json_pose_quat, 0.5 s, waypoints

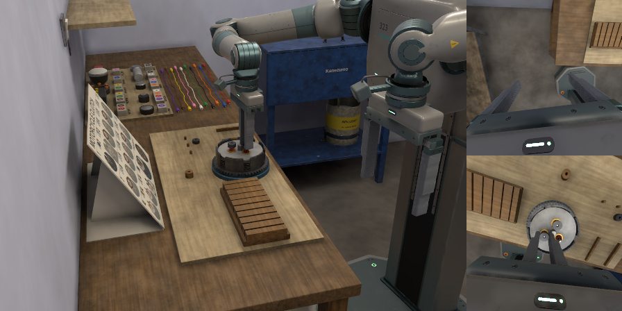R 457 -211 907, 0 0 -100, -3 -100 0, 24. L 455 391 1080, 0 0 -100, 0 -100 0, 128. Base. Camera 1021 977 1552, -36 -81 -46, -91 41 -2
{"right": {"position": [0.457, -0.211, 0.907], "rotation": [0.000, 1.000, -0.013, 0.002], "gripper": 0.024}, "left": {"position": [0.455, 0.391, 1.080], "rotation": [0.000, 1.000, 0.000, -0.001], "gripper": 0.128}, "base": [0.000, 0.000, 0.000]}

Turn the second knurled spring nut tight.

{"right": {"position": [0.456, -0.211, 0.907], "rotation": [0.000, 0.972, -0.234, 0.002], "gripper": 0.000}, "left": {"position": [0.455, 0.392, 1.080], "rotation": [0.000, 1.000, 0.001, 0.000]}}
